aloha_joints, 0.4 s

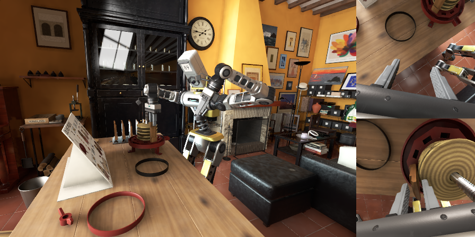R joints 103 5 -92 71 -78 94 67, 477 23 195, 0 0 -100, -2 -100 0, 26. L joints 144 76 -120 99 -56 89 -39, 404 332 306, 20 -43 -88, -91 -42 0, 62. Torso joints 414. Base. Camera 998 864 425, -64 -74 -20, -76 65 2
[2.521, 1.330, -2.097, 1.735, -0.970, 1.560, -0.677, 0.56, 1.794, 0.093, -1.605, 1.236, -1.355, 1.635, 1.169, 0.23, 0.414, 0.000, 0.000, 0.000]

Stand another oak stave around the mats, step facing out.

[2.521, 1.329, -2.097, 1.735, -0.970, 1.559, -0.677, 0.56, 1.823, 0.067, -1.583, 1.021, -1.357, 1.709, 0.848, 0.25, 0.414, 0.000, 0.000, 0.000]
